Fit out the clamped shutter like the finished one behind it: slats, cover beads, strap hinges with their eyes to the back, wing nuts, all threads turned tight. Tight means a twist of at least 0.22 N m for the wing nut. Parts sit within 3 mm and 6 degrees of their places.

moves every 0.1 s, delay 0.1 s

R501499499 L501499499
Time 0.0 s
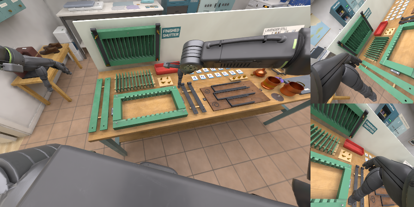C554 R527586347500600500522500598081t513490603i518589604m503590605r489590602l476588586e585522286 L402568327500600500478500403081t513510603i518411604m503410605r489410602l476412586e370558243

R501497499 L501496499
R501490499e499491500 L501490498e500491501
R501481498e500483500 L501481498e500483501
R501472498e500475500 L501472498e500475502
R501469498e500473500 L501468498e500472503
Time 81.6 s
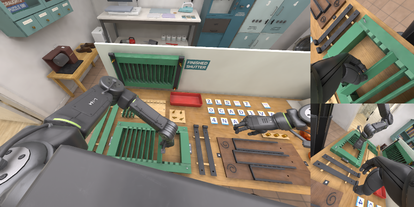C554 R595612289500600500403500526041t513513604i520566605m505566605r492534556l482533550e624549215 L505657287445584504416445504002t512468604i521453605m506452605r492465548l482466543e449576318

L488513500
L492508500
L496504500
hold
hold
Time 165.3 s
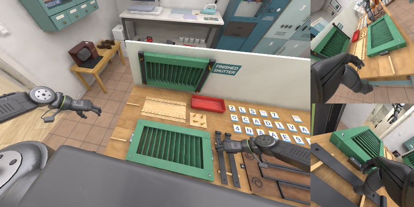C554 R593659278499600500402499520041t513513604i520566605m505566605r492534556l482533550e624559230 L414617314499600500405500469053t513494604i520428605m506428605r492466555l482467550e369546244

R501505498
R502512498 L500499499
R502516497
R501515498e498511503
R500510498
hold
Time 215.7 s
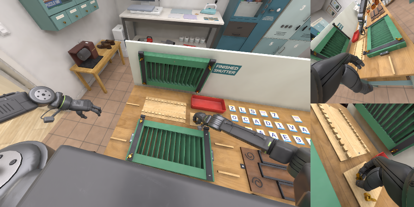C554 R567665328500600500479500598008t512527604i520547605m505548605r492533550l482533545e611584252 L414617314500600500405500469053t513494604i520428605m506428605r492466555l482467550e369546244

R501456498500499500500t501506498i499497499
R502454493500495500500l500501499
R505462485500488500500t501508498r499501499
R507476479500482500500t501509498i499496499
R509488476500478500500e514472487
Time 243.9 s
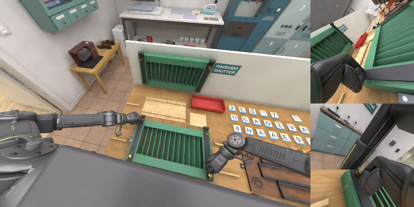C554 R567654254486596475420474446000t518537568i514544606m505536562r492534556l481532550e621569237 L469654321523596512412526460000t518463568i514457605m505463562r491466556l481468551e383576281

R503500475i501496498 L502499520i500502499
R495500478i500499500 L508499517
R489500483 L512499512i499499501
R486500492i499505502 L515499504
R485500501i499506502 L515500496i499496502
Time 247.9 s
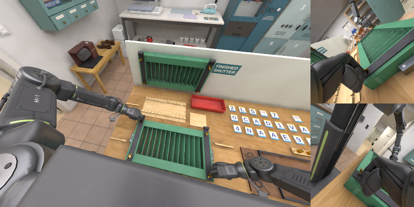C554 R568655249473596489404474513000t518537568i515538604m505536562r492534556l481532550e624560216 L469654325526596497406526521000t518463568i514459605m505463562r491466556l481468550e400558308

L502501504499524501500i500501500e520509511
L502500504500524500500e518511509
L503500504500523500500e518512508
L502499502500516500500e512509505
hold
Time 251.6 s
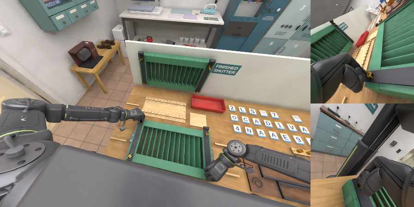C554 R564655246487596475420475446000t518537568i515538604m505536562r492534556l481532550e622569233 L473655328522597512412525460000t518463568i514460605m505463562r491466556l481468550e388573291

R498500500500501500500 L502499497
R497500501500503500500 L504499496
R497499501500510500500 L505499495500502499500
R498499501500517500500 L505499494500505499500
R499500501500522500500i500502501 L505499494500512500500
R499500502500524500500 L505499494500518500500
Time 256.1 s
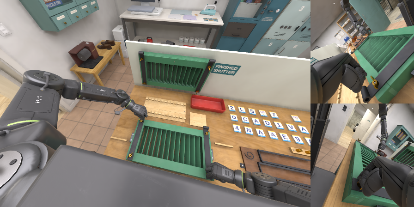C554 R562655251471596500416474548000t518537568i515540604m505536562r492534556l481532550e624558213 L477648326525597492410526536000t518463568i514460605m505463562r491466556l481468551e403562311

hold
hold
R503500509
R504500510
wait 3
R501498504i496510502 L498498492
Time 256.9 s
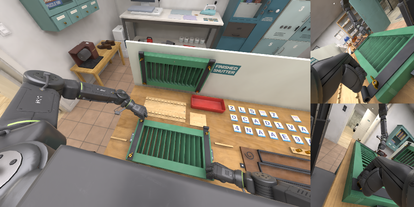C554 R562655251471596500416474548000t518537568i515540604m505536562r492534556l481532550e624559213 L477648326525597492410526536000t518463568i514460605m505463562r491466556l481468550e403562311

R499494499501499500500 L495495480
R497484498501494500500i496511502 L491495462
R497475501501490500500i495514503 L488497449e473497478
R501476515500491500500i497507501 L484498438e468502470
R506483532i499498500 L483498435e467506465
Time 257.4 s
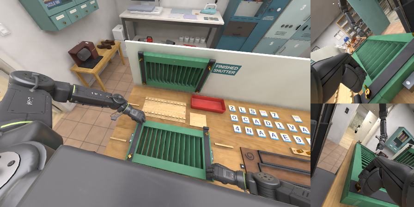C554 R561651249471596499414474543000t518537568i513549606m505536562r492534556l481532550e623555210 L474647314524597492410525536000t518463568i514460605m505463562r491466556l481468550e395559304

R510492547500499500500i502488497 L483498434500501500500e469507463
R513496557500501500500 L485499435e471508461
R514498560500502500500i501493498 L485499436e474506461
R514499561500502500500 L485499438499501500500e477503463
R514499561501503500500i500499500 L486502447
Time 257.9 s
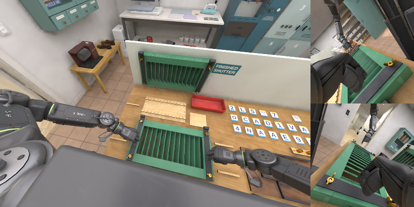C554 R566647269471596498412474540000t518537568i514541605m505536562r492534556l481532550e624559217 L467647286524597493410525536000t518463568i514460605m505463562r491466556l481468550e382562288

R514499561 L490506460
R514499561501502500500 L494506477
R513499559501502500500
R511502549
R508506536500502499500
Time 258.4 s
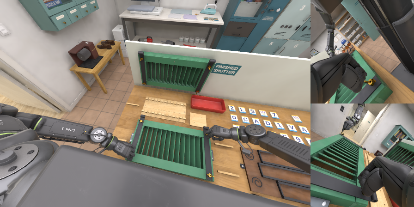C554 R572646296470595499414474543000t518537568i514540605m505536562r492534556l481532550e622568232 L463648270524597492411526537000t518463568i514460605m505463562r491466556l481468550e378563281

R505505520
R502503508
L500499498
hold
hold
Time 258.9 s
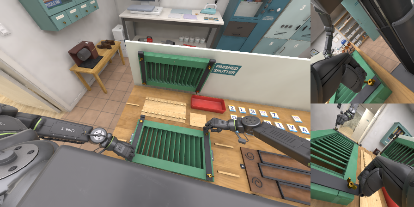C554 R574648306471596499414474544000t518537568i514540605m505536562r492534556l481532550e620572238 L463648270524597491411526537000t518463568i514460605m505463562r491466556l481468550e378563281

R499507497 L500507498
R498514497501500500500 L500513497
R500516498 L498515496501501499500
R504512500 L495512496
R511507501 L488507496
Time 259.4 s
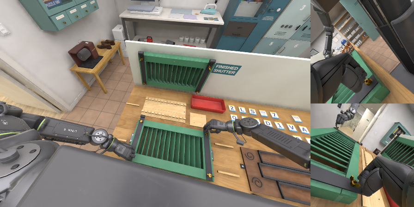C554 R574652305471596500414474544000t518537568i514540605m505536562r492534556l481532550e619574239 L463652269525597492411526537000t518463568i514460605m505463562r491466556l481468550e379565282

R517503500 L482504497500500500500
R517500495 L482501502
R513499490 L487500509
R506500485 L495500514
R498500482 L502500517
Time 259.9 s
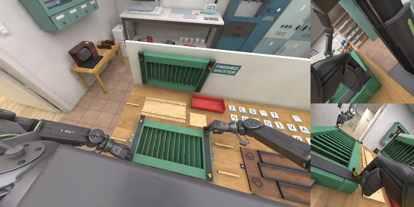C554 R580654305471596500414474544000t518537568i514544606m505536562r492534556l481532550e619574238 L458654269525596492411526537000t518463568i514457606m505463562r491466556l481468550e377564278

R490500483i501495499 L510500516i501504499
R483500485i501495498 L515500514i501504499
R480500490 L519500509
R480500496i500499500 L519499502
R484499504i500503501 L515499493
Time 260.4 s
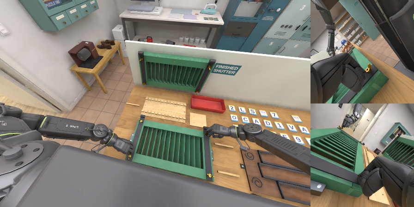C554 R576654299471596500414474544000t518537568i515536603m505536562r492534556l481532550e620573234 L461654276525596492411526538000t518463568i515464603m505463562r491466556l481468550e379566282

R489499511 L509499487i499498501
R497499515i500503501 L501500482i499497501
R505500516i499506502 L494500480
R513500515 L488500482i499497501
R518499512i499505502 L483500486i499497501
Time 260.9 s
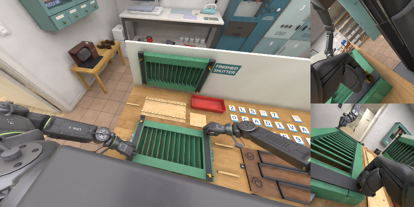C554 R573654303471596499414474544000t518537568i515537603m505536562r492534556l481532550e619575237 L464654271525596492411526538000t518463568i515461604m505463562r491466556l481468550e380567283

R520499505i498504501 L481500493
R518499499i499503501 L482500500
R513500491i500497499 L487500507
R507500486i500496499 L493500513
R499500482i501492498 L500500516
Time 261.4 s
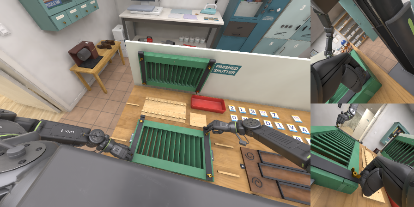C554 R580654305471596500414474544000t518537568i513547606m505536562r492534556l481532550e619575238 L458654269525596492411526537000t518463568i514455606m505463562r491466556l481468550e377564278

R492500482i501491498 L507500517i500504499
R484500483i501492498 L514500515i500504499
R480499488i500497499e502496497 L518500510i500502499
R480499496 L519499502
R483499504 L516499495i499498501
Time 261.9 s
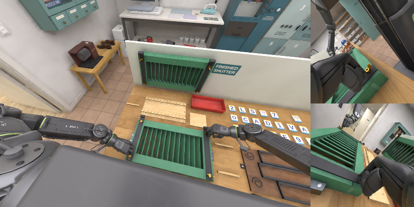C554 R576654299471596500414474544000t518537568i515536603m505536562r492534556l481532550e620574233 L461654275525596492411526538000t518463568i515464603m505463562r491466556l481468550e379566281

R490500510 L511499489i499497501
R496500514i499503501 L504500484i499496502
R504500516 L496500481i499495502
R511499516i499503501 L489500481
R517499512i499503501 L484500484i499495502
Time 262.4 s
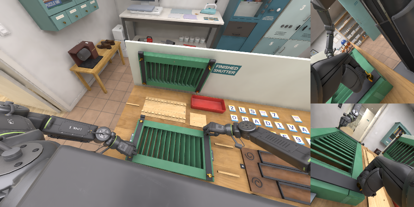C554 R573654303471596499414474544000t518537568i515537604m505536562r492534556l481532550e619575237 L465654272525596492411526538000t518463568i515462604m505463562r491466556l481468550e380567283

R520499506i499503501 L481500490
R519500499i499502501 L482500498
R516500492 L485500505
R509500486i500498499 L492500511
R501500483i500497499 L498500516i500503499
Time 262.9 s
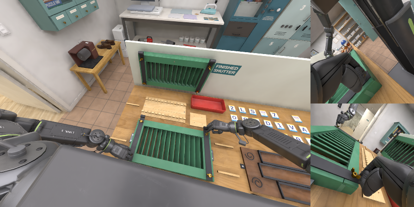C554 R579654305471596500414474544000t518537568i514544606m505536562r492534556l481532550e619576238 L458654269525596492411526537000t518463568i514455606m505463562r491466556l481468550e377564277

R493500482i500496499 L506500517i500504499
R487500484i500496499 L513500516i500504499
R482500488 L517500512
R480500494e501498501 L519500506
R482499502 L517500497
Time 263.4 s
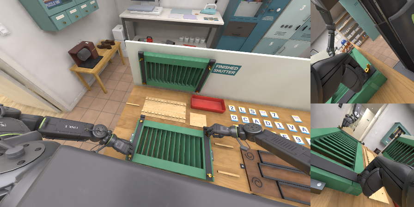C554 R577654299471596500414474544000t518537568i515538604m505536562r492534556l481532550e620574234 L460654275525596491411526538000t518463568i515463604m505463562r491466556l481468550e379566281

R487499508 L513499490
R495499513i499503501 L506499484i499496501
R502500516 L498499481
R510500515i499504502 L490500481i499495502
R516499513i499504501 L485500484i499497501
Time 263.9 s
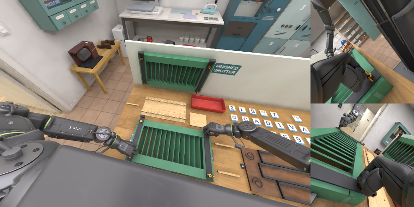C554 R573654302471596499414474544000t518537568i515538604m505536562r492534556l481532550e619575237 L465654272525596492411526538000t518463568i515462603m505463562r491466556l481468550e380567283

R520499507i499504501 L482500490i499498501
R520499501i500501500 L481500496i499499500
R516500494i499500500 L484500504
R510500488i500498500 L489500510
R502500484i500496499 L497500515i500503499
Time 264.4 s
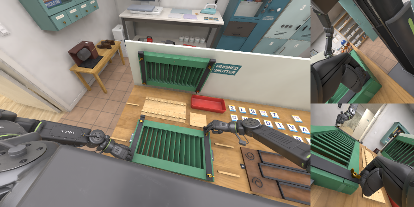C554 R579654305471596500414474544000t518537568i513547606m505536562r492534556l481532550e619575238 L458654269525596492411526537000t518463568i513454606m505463562r491466556l481468550e377564277

R494500482 L504500517i501505499
R487500483i501495499 L512500516i501505498
R480500484i501494498 L516500514i500503499
R479500492 L518500506i500501500
R481500500 L517500500i499497501
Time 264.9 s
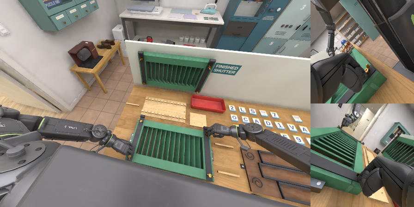C554 R577654299471596500414474544000t518537568i515539604m505536562r492534556l481532550e620574233 L460654275525596491411526538000t518463568i515464603m505463562r491466556l481468550e378566280

R486500508e497502511 L514500492
R493500513i499504502 L509499486i499496502
R501500516i499505502 L501499482i499495502
R509500516i499506502 L493499481i499495502
R515499513 L486500483
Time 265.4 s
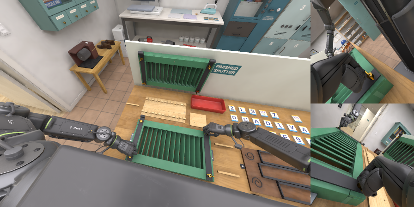C554 R572655302471596499414474544000t518537568i515537604m505536562r492534556l481532550e619575237 L465654272525597492411526537000t518463568i515463603m505463562r491466556l481468550e381568283

R519499509 L482500487i499498501
R518499503i499502501 L483500493
R516499498 L486500498
R511500494 L490500503i500505499
R506500493 L493500505i501506498
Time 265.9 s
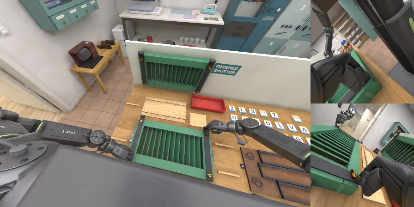C554 R579655306471596500414474544000t518537568i514543605m505536562r492534556l481532550e618576239 L459654268525596492411526537000t518463568i513454606m505463562r491466556l481468550e377565278

R502500493i500498499 L496500506i501507498
R501500493i500497499 L498501505
Ri500496499
R500500496 L500500502i500504499
Ri501496499
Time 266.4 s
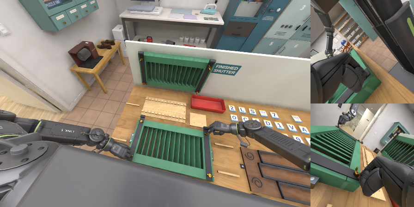C554 R580655304471596500414474544000t518537568i514543605m505536562r492534556l481532550e619575237 L457655270525596491411526538000t518463568i514458605m505463562r491466556l481468550e377565277

Ri501495498 Li501505498
Ri501494498
hold
Ri500496499 Li501505498
R499500498i501495498 L499500502i501507498
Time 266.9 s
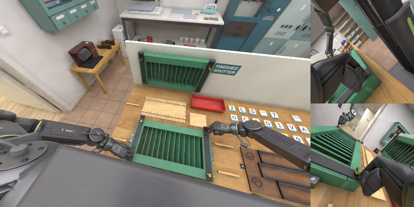C554 R580655304471596500414474544000t518537568i514543605m505536562r492534556l481532550e619575237 L457655270525596491411526537000t518463568i515459605m505463562r491466556l481468550e377565277

R499501498i501494498 L499500504500501500500
R498501496i501493498 L500500505500506500500i500506498
R499501495i501495498 L500501506501512500500i500505498
R499500494500504500500i501493497 L501501506501518500500
R499500493500509500500 L501500507501522501500e513504523
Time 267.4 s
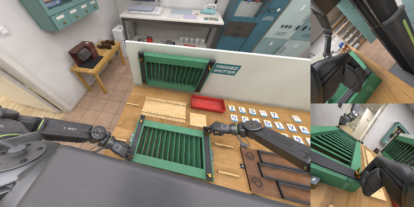C554 R580655303471596500414474544000t518537568i514541605m505536562r492534556l481532550e619575237 L457655272524596489415527545000t518463568i514460605m505463562r491466556l481468551e378565279

R499500492500515500500i501494498 L502500507500524501500
R499501491500520500500 L503500507501524500500
R498501491500523500500 L504500507501524500500
R497501490499524500500 L505500507501524500500
R496500490499524501500e502498476 L505500507501524500500i500504499
